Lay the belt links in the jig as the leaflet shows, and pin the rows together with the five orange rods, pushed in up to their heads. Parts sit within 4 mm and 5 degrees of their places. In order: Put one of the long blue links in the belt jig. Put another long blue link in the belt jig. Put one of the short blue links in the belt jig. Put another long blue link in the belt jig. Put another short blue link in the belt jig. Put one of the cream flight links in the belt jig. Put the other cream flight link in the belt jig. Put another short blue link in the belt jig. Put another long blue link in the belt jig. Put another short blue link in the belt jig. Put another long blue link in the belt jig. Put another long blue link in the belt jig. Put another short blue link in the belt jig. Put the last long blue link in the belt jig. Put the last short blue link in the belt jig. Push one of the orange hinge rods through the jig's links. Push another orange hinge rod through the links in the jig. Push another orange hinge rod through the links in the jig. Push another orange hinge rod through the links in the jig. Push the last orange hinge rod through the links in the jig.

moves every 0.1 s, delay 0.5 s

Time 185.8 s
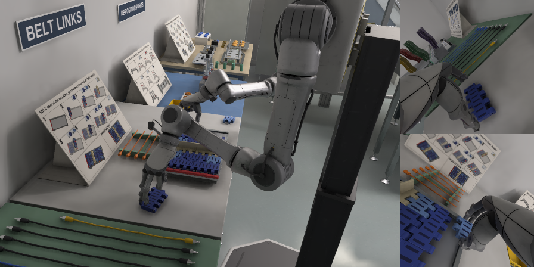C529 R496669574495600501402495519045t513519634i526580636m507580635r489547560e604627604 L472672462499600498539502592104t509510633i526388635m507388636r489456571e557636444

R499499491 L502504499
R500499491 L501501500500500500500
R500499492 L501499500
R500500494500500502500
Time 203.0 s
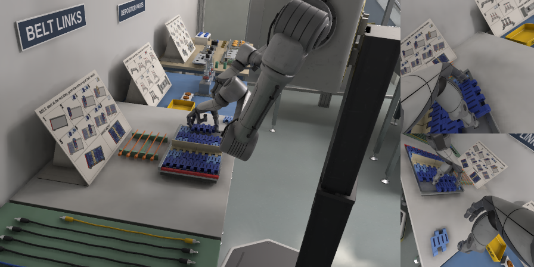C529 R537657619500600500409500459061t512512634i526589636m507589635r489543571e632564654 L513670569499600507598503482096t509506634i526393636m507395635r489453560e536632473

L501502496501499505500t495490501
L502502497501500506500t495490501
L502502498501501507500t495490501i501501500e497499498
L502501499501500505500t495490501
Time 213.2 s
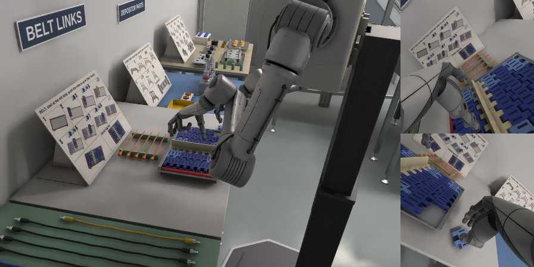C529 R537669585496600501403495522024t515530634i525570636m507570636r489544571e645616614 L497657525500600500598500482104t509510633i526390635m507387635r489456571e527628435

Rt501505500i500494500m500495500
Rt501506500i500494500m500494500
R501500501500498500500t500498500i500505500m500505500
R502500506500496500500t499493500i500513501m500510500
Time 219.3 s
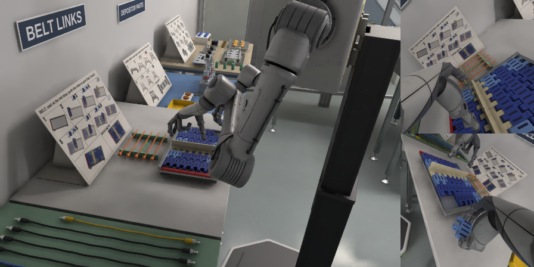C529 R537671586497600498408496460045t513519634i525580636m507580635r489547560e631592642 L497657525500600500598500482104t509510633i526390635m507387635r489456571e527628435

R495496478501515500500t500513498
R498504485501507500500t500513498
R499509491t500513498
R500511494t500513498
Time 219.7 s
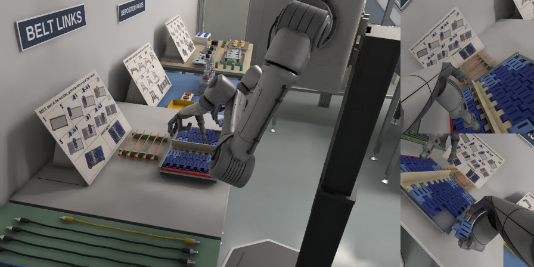C529 R535666576496600499400496500045t513519634i525580636m507580635r489547560e638611624 L497657525500600500598500482104t509510633i526390635m507387635r489456571e527628435

R501509496t500513498
R501504497t500513498
Rt500513498
Rt500513498
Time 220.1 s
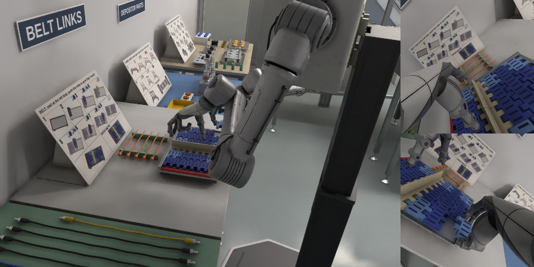C529 R533665569496600500402496518045t513519634i525580636m507580635r489547560e636623608 L497657525500600500598500482104t509510633i526390635m507387635r489456571e527628435

Rt500513498
Rt500513498
Rt500513498
Rt500513498
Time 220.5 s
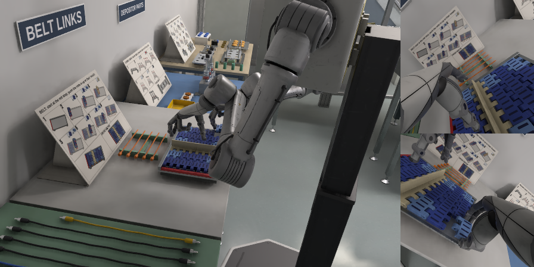C529 R533669567496600500402496518045t513519634i525580636m507580635r489547560e636624605 L497657525500600500598500482104t509510633i526390635m507387635r489456571e527628435

Rt500513498
Rt500513498
Rt500513498
R501500500t500513498
Rt500513498
Rt500513498
R500499500t500513498
Rt500513498
R500499500500501500500t499513498
R500500498499502500500t499513498
R499502497498502500500t499513498
R498503496t499513498
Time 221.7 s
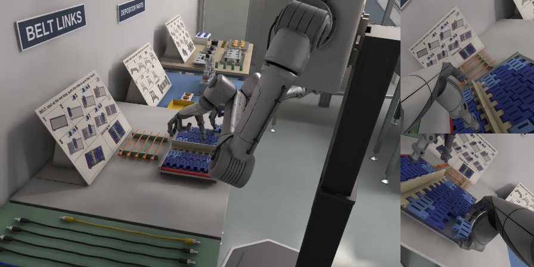C529 R533669568496600500402496518045t513519634i525580636m507580635r489547560e636624606 L497657525500600500598500482104t509510633i526390635m507387635r489456571e527628435

R498502495t499513498e495501500
R498501494t499513498
R499501493t499513498
R499500491t499513498
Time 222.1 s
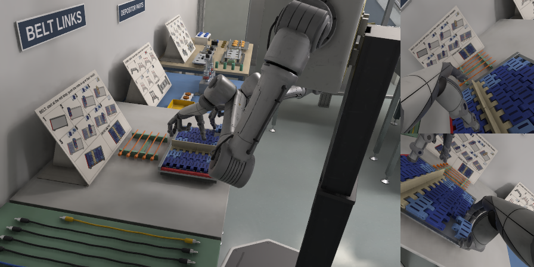C529 R532669568496600500402496519045t513519634i525580636m507580635r489547560e636624605 L497657525500600500598500482104t509510633i526390635m507387635r489456571e527628435

R499499490t499513498
R499499491t499513498
R500500493500500501500t499513498
R502501496501500506500t499513498
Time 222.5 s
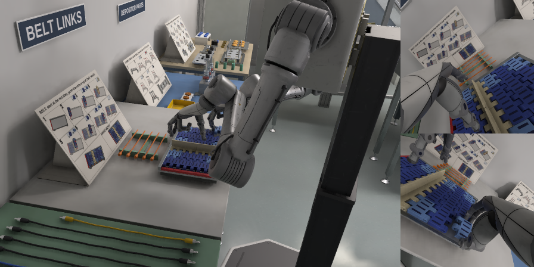C529 R531670565496600499402497520045t513519634i525580636m507580635r489547560e635625603 L497657525500600500598500482104t509510633i526390635m507387635r489456571e527628435

R503502498502500510500t499513498
R504502499502500512500t499513498
R504502499501500511500t499513498
R503501499501500507500t499513498m500495499
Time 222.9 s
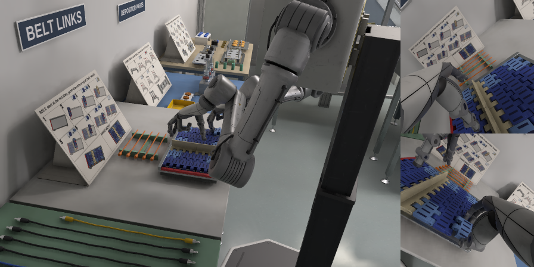C529 R530670562496600499402496520045t513519634i525580636m507580635r489547560e634627601 L497657525500600500598500482104t509510633i526390635m507387635r489456571e527628435

Rt499513498
Rt499513498
Rt499513498
Rt499510499i500495499m500496499
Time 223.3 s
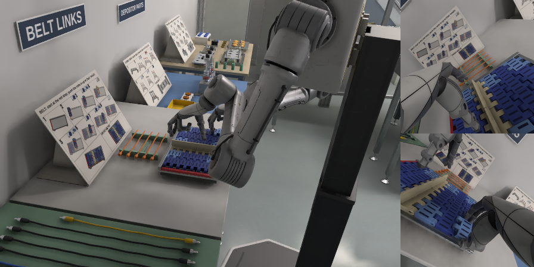C529 R530671561485599501403485520045t513519634i525580636m507580635r489547560e640627598 L497657525500600500598500482104t509510633i526390635m507387635r489456571e527628435

Rt500503500i500498500m500499500
Rt500499500i500501500m500501500
hold
Ri500501500m500501500
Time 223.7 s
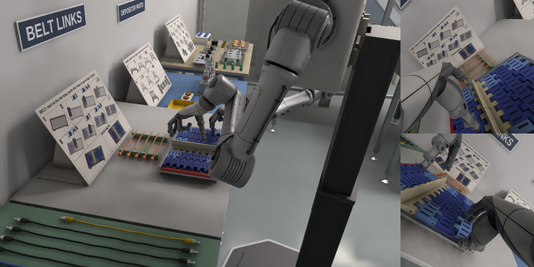C529 R531671561479598502404479520045t513519634i525580636m507580635r489547560e643626597 L497657525500600500598500482104t509510633i526390635m507387635r489456571e527628435

Rt500499500i500501500m500501500
Rt500497500i500503500m500503500
Rt499494500i500507500m500507500r500498503
Ri500507500r500497507
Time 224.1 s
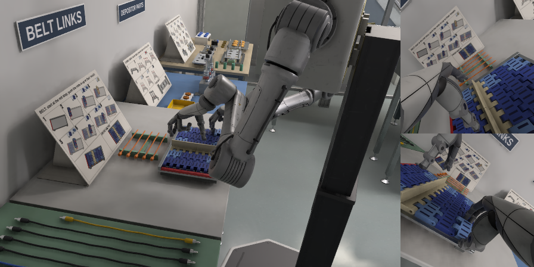C529 R531671561479598502404479520048t513517634i526581636m507582636r489547560e643626597 L497657525500600500598500482104t509510633i526390635m507387635r489456571e527628435

Rt500498500r500497507
Rr500498507
Rr500499505
L502499499
R499493500 L507498496500501500500
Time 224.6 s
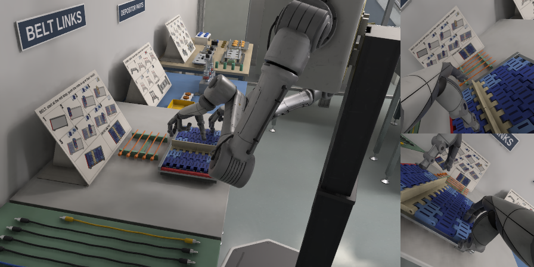C529 R531671561479598502404479520054t513515634i526584636m507585636r489547561e643626597 L497657525500600500598500482104t509510633i526390635m507387635r489456571e527628435

R497487502 L514498493501503500500
R490486507e487499511 L520498489505512501500
R482489513500501499500e478500515 L523497487509522501500
R470491520500503498500e467501516 L523498485511527500500
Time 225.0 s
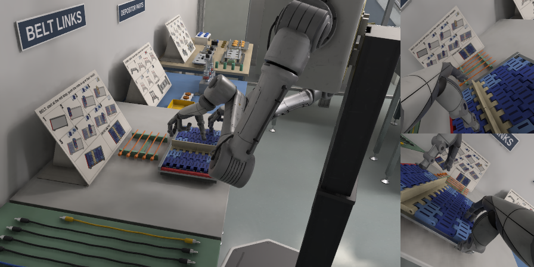C529 R531671561479598502404479520061t512512634i526589636m507589636r489543569e643626597 L497657525500600500598500482104t509510633i526390635m507387635r489456571e527628435

R460491526500504496500 L522498485512528499500
R453491532499506495500 L522498485512528497500
R450490535499508494500 L522497486511527496500e487459451
R449489536499509493500 L522497488508519497500e492469465
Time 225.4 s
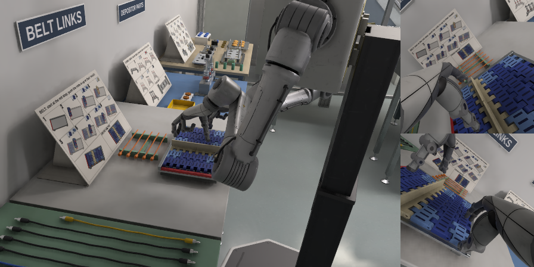C529 R529667563479598502404479520060t512512634i526589636m507589636r489543571e641626599 L502656523500600503597501474104t509510633i526390635m507387635r489456571e529627429

R449489536499509493500 L520497490505510498500
R450489536499509493500e443488510 L513498494
R452489536499508494500
R456490532499506496500
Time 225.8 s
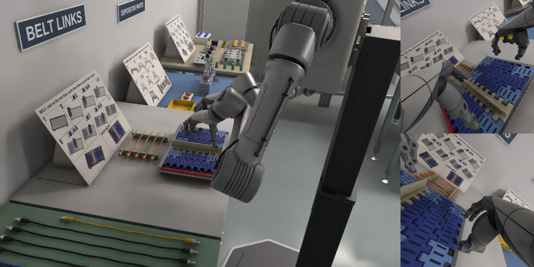C529 R513664574484599502405484525060t512512634i526589636m507589636r489543571e625626605 L511655517504598517580507440104t509510633i526390635m507387635r489456571e526615405

R463492527499505497500
R474493520
R483494513
R492497507
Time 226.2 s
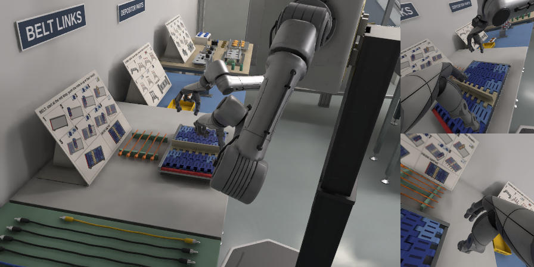C529 R492661589495600501408495538061t512512634i526589636m507589636r489543571e601623610 L519654513511597523567510427104t509510633i526390635m507387635r489456571e526607395

L502499500
hold
hold
hold
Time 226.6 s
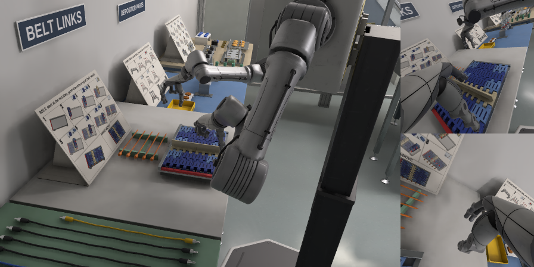C529 R476658601501600499410501544060t512512634i526589636m507589636r489543571e584618612 L518654513511597523568510427104t509510633i526390635m507387635r489456571e526607395

hold
R502499500
hold
hold
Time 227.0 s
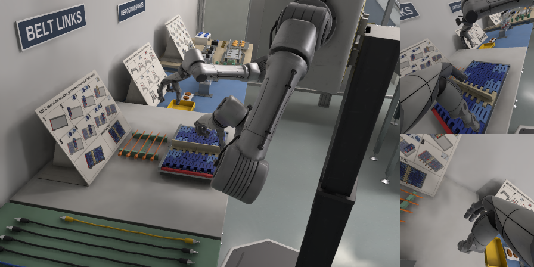C529 R473657603500600500410500544060t512512634i526589636m507589636r489543571e582617612 L519654513511597523568510427104t509510633i526390635m507387635r489456571e526607395

hold
B497503505
B488510518
B476520535
B465528551
B458533560
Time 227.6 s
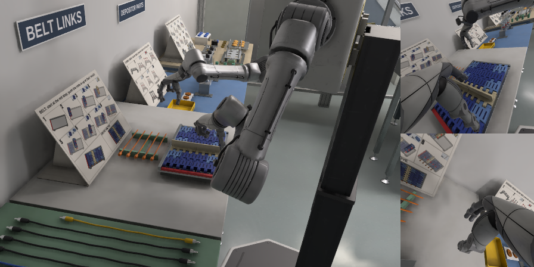C529 R474657603500600500410500544060t512512634i526589636m507589636r489543571e582617612 L519654513511597523568510427104t509510633i526390635m507387635r489456571e526607395

B456533562
B460531557
B469524545
B482514527
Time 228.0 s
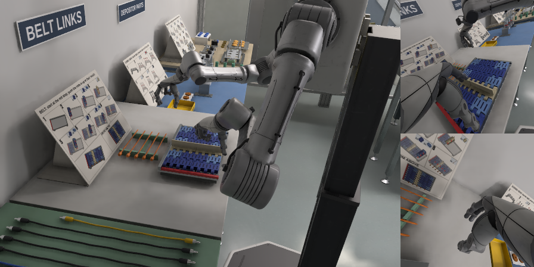C529 R471658592500600499408501540060t512512634i526589636m507589636r489543571e580617605 L520654505510597523571509430104t509510633i526390635m507387635r489456571e534607385

hold
hold
hold
hold
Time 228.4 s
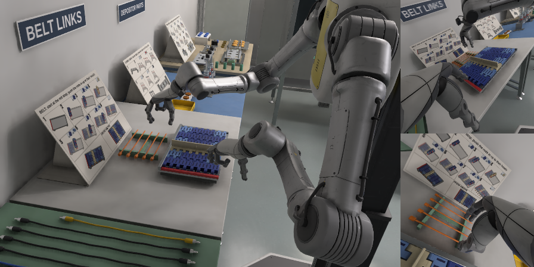C529 R469656544500600500403500523060t512512634i526589636m507589636r489543571e572617579 L533654467506596526582510444104t509510633i526390635m507387635r489456571e566607355

R504496496
hold
hold
hold
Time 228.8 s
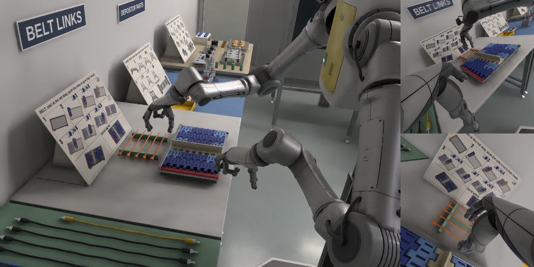C529 R468657535500600500402500519060t512512634i526589636m507589636r489543571e571617573 L536654461504597526585510448104t509510633i526390636m507387635r489456571e574607349

hold
hold
hold
Rt500498500i499503500m499496499
